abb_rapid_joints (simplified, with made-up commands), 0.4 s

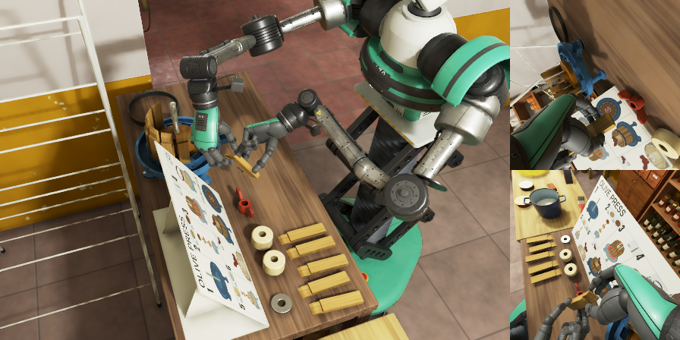R joints 79 13 -54 64 76 -94 16, 546 1 214, -52 5 -85, 72 56 -40, 23, tips 14 28 125, 24 66 126, 6 66 126, -10 40 66, -21 39 59. L joints 58 22 -77 115 -1 -89 -14, 494 2 141, 72 55 -42, -45 83 32, 24, tips 15 -28 124, 23 -67 125, 6 -67 125, -10 -43 56, -22 -42 51. Torso joints 270. Base. Camera 877 710 1018, -33 -59 -74, -88 47 2
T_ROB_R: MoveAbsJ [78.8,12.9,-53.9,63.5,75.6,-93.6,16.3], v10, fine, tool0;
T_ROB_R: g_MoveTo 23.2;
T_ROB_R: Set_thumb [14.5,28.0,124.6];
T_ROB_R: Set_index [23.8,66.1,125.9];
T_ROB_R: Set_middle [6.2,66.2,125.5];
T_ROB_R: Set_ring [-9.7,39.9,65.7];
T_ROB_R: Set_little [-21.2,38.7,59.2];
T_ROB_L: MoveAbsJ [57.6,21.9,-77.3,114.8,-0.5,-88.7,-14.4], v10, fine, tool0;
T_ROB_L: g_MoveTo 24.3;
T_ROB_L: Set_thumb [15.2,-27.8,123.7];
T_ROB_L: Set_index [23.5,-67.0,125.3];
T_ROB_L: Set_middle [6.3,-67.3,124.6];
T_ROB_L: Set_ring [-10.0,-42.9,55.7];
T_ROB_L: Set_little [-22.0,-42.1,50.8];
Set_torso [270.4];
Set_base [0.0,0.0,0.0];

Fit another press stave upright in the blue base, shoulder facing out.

T_ROB_R: MoveAbsJ [75.2,14.9,-54.3,68.6,74.8,-92.3,18.1], v80, fine, tool0;
T_ROB_R: g_MoveTo 11.1;
T_ROB_R: Set_thumb [15.4,34.0,124.6];
T_ROB_R: Set_index [23.8,58.6,125.9];
T_ROB_R: Set_middle [6.2,60.2,125.5];
T_ROB_R: Set_ring [-9.8,40.6,65.3];
T_ROB_R: Set_little [-20.9,38.8,59.3];
T_ROB_L: g_MoveTo 9.7;
T_ROB_L: Set_thumb [16.0,-35.4,121.9];
T_ROB_L: Set_index [23.5,-62.8,124.1];
T_ROB_L: Set_middle [6.1,-63.9,123.5];
T_ROB_L: Set_ring [-10.2,-43.2,55.6];
T_ROB_L: Set_little [-21.4,-41.7,51.1];
Set_base [0.0,0.1,0.0];
